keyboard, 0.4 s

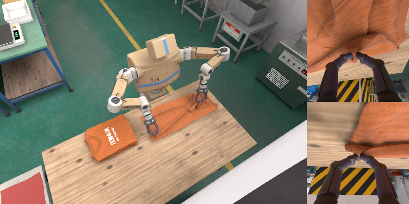R 23 1330 583, 32 77 -55, 86 0 50, 0, tips 0 -5 146, 0 12 147. L 424 1308 873, 4 92 -40, 100 0 9, 1, tips 0 1 144, 0 -16 145. Base. Camera 2178, 1 83 55, 100 -1 0

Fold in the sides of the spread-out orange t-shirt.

R> d3 r3 s7 k2 l1 L> d5 r2 s11 k2 q2 x1
